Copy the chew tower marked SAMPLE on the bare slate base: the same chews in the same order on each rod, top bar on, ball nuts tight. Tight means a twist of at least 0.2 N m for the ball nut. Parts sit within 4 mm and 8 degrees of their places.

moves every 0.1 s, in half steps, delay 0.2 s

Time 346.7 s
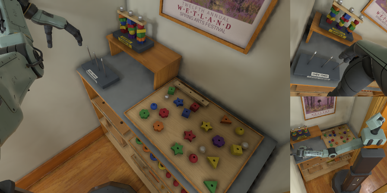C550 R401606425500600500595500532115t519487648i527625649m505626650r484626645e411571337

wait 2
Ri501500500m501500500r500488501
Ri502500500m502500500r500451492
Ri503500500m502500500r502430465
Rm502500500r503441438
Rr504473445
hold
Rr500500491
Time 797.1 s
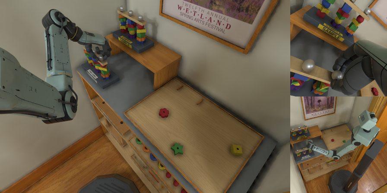C550 R441626423506600504579493561024t519533649i531576650m508576650r486550570e430608320

R502500500500428502500r500500501
R502500500500430502500t500501500i500502500m500501500r500499505
R502500500500428502500r500499506
R504500500500428502500t501501500r500499506
R504500500500430502500r500499504
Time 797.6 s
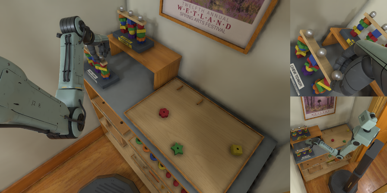C550 R441626423502600505527494596028t519532649i531578650m508579650r486550572e436611314

R502500500498430502500r500499503
R502500502498426502500
R502500502498422502500
R504500502498420502500
R504500500496416500500
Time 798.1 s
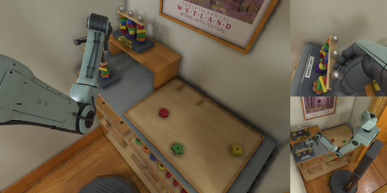C550 R441626423499600505452495588028t519532649i531580650m508579650r486548579e446607322

R502500500496416500500
R500498502498428500500
R500498502498446500500
R500498500498470500500
hold
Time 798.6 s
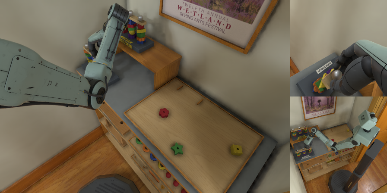C550 R442626423498600502406497534028t520532649i531580650m508579650r486548579e452597340

hold
hold
R500500498500504500500t500503500i500497500m500497500
R500502498500510500500m500498500
R500502498498526500500t500506499i499496499m500497499
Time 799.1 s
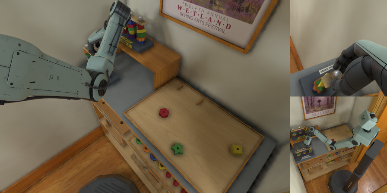C550 R442626423498600501403497526028t520532649i531580650m508579650r486548579e452596341

R500500500500544500500t500501500m500498500
R500498498500564500500t500502500m500499500
R498500498500578500500t501508498i500495499m500496499r500500498
R498500498502582500500t502516496i499492498m500493497r500500496
R498500500502580500500t502518494i499491497m500491496
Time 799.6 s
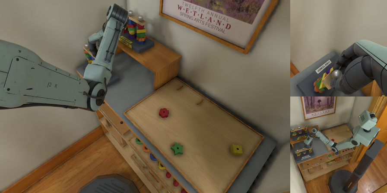C550 R442626423498600501422498563022t519536649i530576650m508577650r486548579e448604329

R498500500500580500500t502515495i499492498m500493497r500500496
R498498500500576498500m500492497r500500497
R498498500500574498500t502514496r500500497
R498498500500574498500r500501497
R498498500500574498500m499493498r500501497
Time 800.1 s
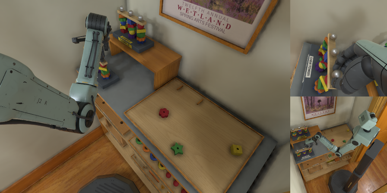C550 R441626423499600502487498599017t519538648i531574650m508575649r486548573e440610316

R500498500500572498500t502513497i498493498r500501497
R500498500500574498500t502512497m499494498r500501497
R500498502498576498500t502511497i498494498m500495498r500501498
R500500502498576498500t501509498i499495499m500496499r500502498
R500500500498580498500m500497499
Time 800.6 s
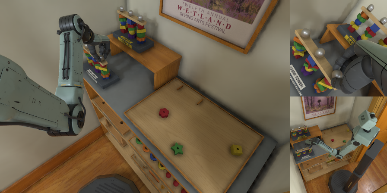C550 R441626423500600503549498587017t520538648i531574650m508575650r486550569e434610317

R500498500498584500500t501508498
R500500502498574500500t501507498
R502500500500558498500t500506499i499496499m500498499
R500498498500534500500t501506499i499497499
Rt501506499r500500501
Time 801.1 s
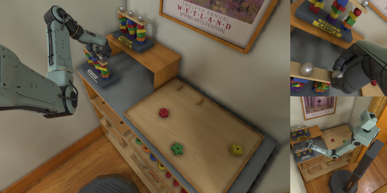C550 R441626423502600501595498530018t520537649i531574650m508575650r486552567e427603331

Rt501504499i499497499m500499499
Rt500503499i499498499r500499503
Rt500502499
R502498500500498500500t500501500i500499500m500499500r500499500
R502498498500492500500t500500501i501500500m500500501r500501498
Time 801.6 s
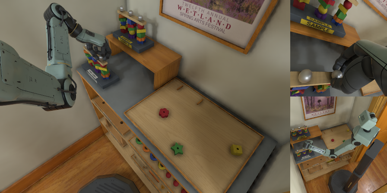C550 R441626423502600501599498516019t520537649i531575650m508575650r486551569e426601335

R500498498500476500500t500500501i500501500m500501500
R500498498500458500500t500500499
R500500498500438500500t500499499i500501500m500502500
R500500498500422500500t500497499i500503500m500503500
R502500498502416500500t500496500i500504500m500503500
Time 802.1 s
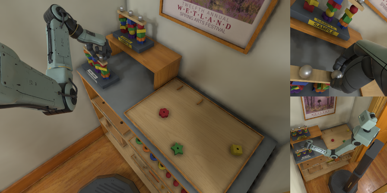C550 R441626423502600501592498539022t520535649i531577650m508576650r486552568e428605328

R502500498502420500500t500498500i500503500
R502500498502424500500i500501500r500498505
R500500500502424502500r500497508
R500500500502426502500r500497508
R502500500500426502500r500499506
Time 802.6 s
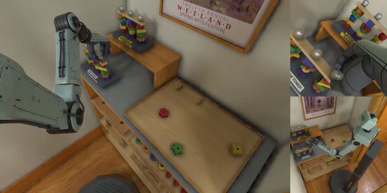C550 R441626423502600502546498589029t520532649i531580650m508579650r486551569e434610317

R502500500500426502500r500500504
R502500502502426502500
R502500500500426502500
R502500500500424502500
R500500502500420502500
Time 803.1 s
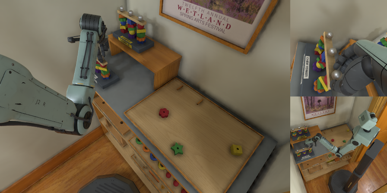C550 R442626423500600502470498595029t520532649i531580650m508579650r486549579e443609320

R502500502500416502500
R502498502498414502500
R502498500498424502500
R500498500498440502500
R500498500498464502500
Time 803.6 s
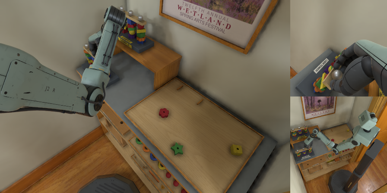C550 R442626423498600502415498553029t520532649i531580650m508579650r486549579e450601333

R500498500500486502500
hold
hold
R500500500498504500500t500501500i500499500m501499500
R500500500498510498500t500504500i500495500m501496500
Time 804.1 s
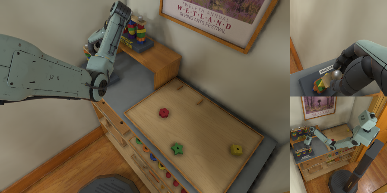C550 R442626423497600501403497526029t520532649i531580650m508579650r486549579e453596341

R498500500500526498500t500505500i500495500m500495500
R498500498500544500500i500496500
R500500496500564500500t500504499i499498499m500498499
R500500498500578500500t501511497i499495498m500495498r500500497
R498500498502582500500t502516495i499493497m500492496
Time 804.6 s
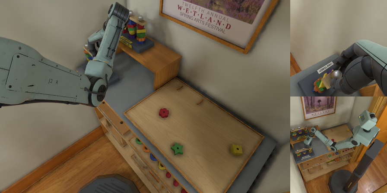C550 R442626423498600501410498544021t520535649i531576650m508576650r486549579e451599336

R498500500502582498500i499493498r500500496
R498498500500580498500t502515495i499493498m499492496r500500497
R498498500500576498500m499492497r500500497
R498498500502574498500r500500497
R498498500502574498500i498492498r500501497
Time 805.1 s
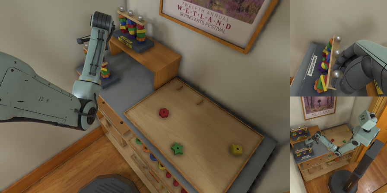C550 R441627423499600501473498596018t520539648i531575649m508575649r486549574e442609318

R500498502500574498500r500501497
R500498502500574498500r500501497
R500498502500574498500
R500498500500574498500r500501498
R500498500500576498500
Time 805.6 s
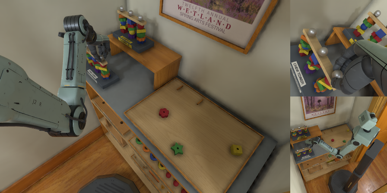C550 R441627423500600502536498593017t520538648i531575650m508575649r486550570e436610316

R500498500498582500500
R500498500498584500500r500501499
R502498500498574498500
R502498500498558498500
R502498498500534500500
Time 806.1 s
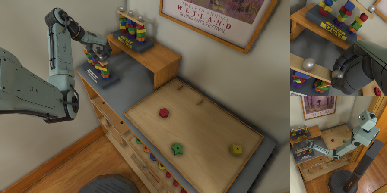C550 R441627423502600501593498536017t520538648i531574650m508575649r486551568e427603331

R502496498
hold
hold
R502496498498496500500t500508498i499496499m500496499
R502496498498490500500t500501500i500499500m500499500
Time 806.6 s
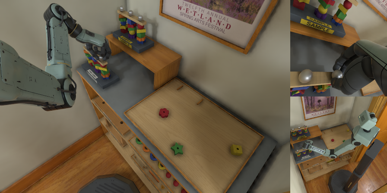C550 R441627423503600501599497515017t520538648i530574650m508574649r486552567e426601335

R502496498500474500500t500499500i500501500m500501500
R502498498502456500500
R500498496500436502500t499500500i500501500m500501500
R500498496500420502500t499500500i500501500m500502500
R500500498502416500500i500501500
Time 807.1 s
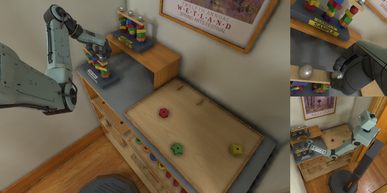C550 R441626423503600501594497534021t521535648i531576650m508576649r486552567e427603330

R500500500502418500500t500499499
R500500500502420500500t500500499
R500500498502424502500
R500500498502426502500
R502500500502424502500
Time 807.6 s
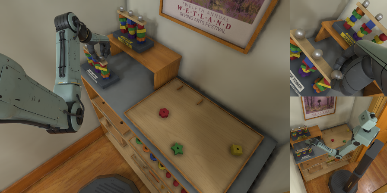C550 R441626423502600502539498592024t520535647i531577650m508578650r486552567e436610316

R502500500500424502500
R502498500500426502500
R500500500502424502500
R500500502502420502500
R502498502500420502500
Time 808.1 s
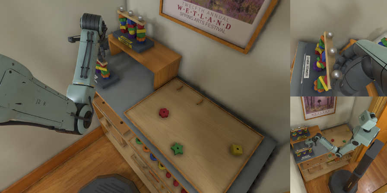C550 R442626423500600502469498595024t520535647i531578650m508578650r486552567e443608320

R502498502500416502500
R500498502500414502500t500499501i500501500m500501500r500498505
R500498502500426502500r500498506
R500498500500440502500t500499501i500502500r500499506
R500498500500464502500t500499500m501501500r500499506
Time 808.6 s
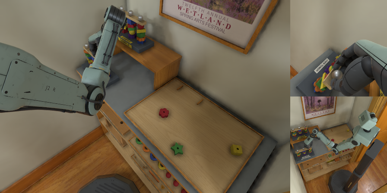C550 R442626423499600501415498552024t520535648i531578650m508578650r486551569e450601333

Rt500499500r500499505
Rr500499504
hold
Ri500499500m500499500r500500502
R500500500500502500500t500504500i500495500m500495500
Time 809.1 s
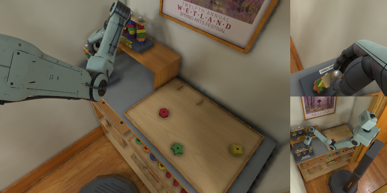C550 R442626423497600501403497526027t520533648i531580650m508579650r487549578e452596341

R500500498500506500500
R500500498500524500500i500496500
R500500498500542500500i500499499m500499499
R500500498500562500500t501509498i499496499m499496498r500500497
R500500498500578500500t502515496i499493498m499492497r500500496
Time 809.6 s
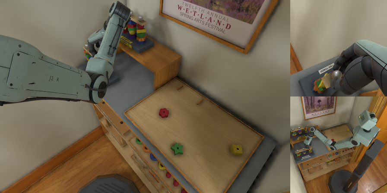C550 R442626423497600501406497534021t519535649i531575650m509576650r486549580e452598338

R498500498500582500500t502516495i499492498m499491497
R498500500500582498500t502516495i499490497m500490496r500500497
R498500500500580498500m500490497r500500497
R498500500502576498500t502514496i498492498m500491497r500500497
R498500500502574498500t502513496m500492497r500501497
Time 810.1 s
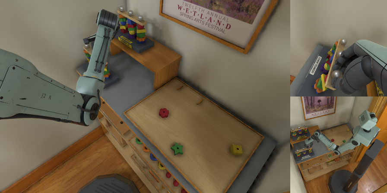C550 R442626423498600501451498587018t519538648i531574650m508575649r487549576e445607323

R498500500500574498500t502512497i498494498m500493497r500501497
R498500500500574498500t501511497m500494498r500501497
R498500500500574498500t501509497i499494498m499495498r500501497
R498500500500574498500t501509498i499495499r500501497
R500500500498574498500r500501498
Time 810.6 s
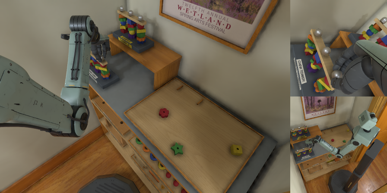C550 R441626423500600502521498598018t520538648i531574650m508575650r486550571e437610315

R500500500498576498500t501511497i499494498m500494498r500501499
R500500500498582500500r500501499
R500500500500584500500t500509497m500495498
R500500500500574498500
R500498500498560498500t501510497
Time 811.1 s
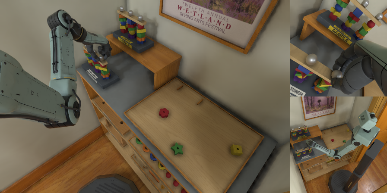C550 R441626423501600501586498551018t520538648i531574650m508574650r486552567e428605327

R500498500498536500500t501513497i498494498m500494498
Rt501515496i498492498m500493497
R500498498500502500500t501513497i498493499m500494498
Rt501510497i499494498m500495498
Rt501511497i499494498
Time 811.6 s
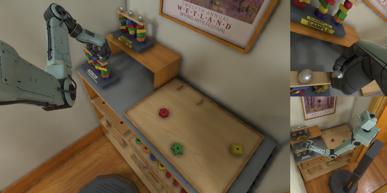C550 R441627423503600500599497516018t520537648i531574650m508574649r486552567e426601335

Rt500509497i499495498m500495498
R500498498500496500500t500504499i499498499m500498499
R500498498500494500500t500499500i500500501m500501500
R500496498500478500500i500501500
R502498498500460500500t500499500m500501500
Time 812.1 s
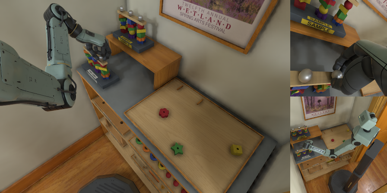C550 R441627423503600500598497517019t520537648i531575650m508575650r486552567e426601335

R502500498500440500500i500501500m500501500
R500500498500422502500t500498500i500502500m500502500
R500500498500418502500t499498500i500503500m500503500
R502500498502420500500
R502500498502422500500t499500500r500500501
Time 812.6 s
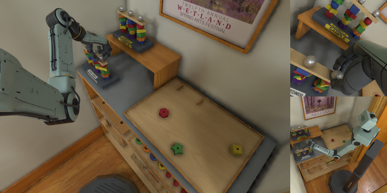C550 R441626423502600500571498570025t520534648i531578650m508578650r486552567e431608322

R500500500502424502500i500501500r500498506
R500500500502426502500t500499500
R502500500502426502500m500501500r500499506
R502500500500426502500r500499506
R502500500500426502500r500499506
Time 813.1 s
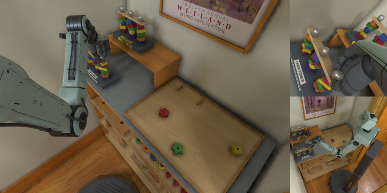C550 R441626422501600502514498599027t519533648i531580650m508579650r486550573e437610315

R502500500500426502500
R502500502500424502500
R500498502500420502500
R500498502500418504500
R502500502498414502500
